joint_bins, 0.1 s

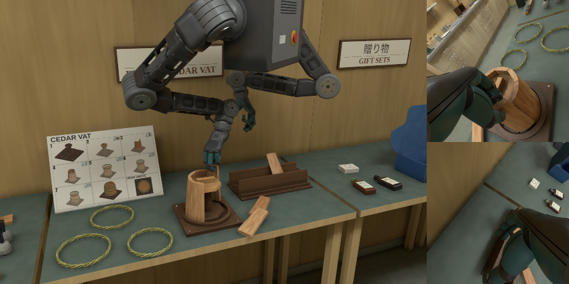R joints -43 12 -19 143 -14 -109 150, 181 -209 254, 31 26 -91, -59 -70 -40, 70, tips 15 4 124, 24 89 125, 6 90 125, -10 40 66. L joints 52 12 -122 114 57 -104 -145, 137 86 179, 0 -5 -100, 9 -99 5, 7, tips 15 -36 123, 24 -59 125, 6 -59 125, -10 -43 56. Torso joints 747. Base. Camera -464 1096 692, 48 -81 -33, -86 -51 -1

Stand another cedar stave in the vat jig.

128 128 128 128 128 128 128 186 128 128 128 128 128 128 128 128 128 128 128 128 128 128 128 127 128 129 128 0 128 128 128 128 128 128 128 128 128 128 128 128 128 128 128 128
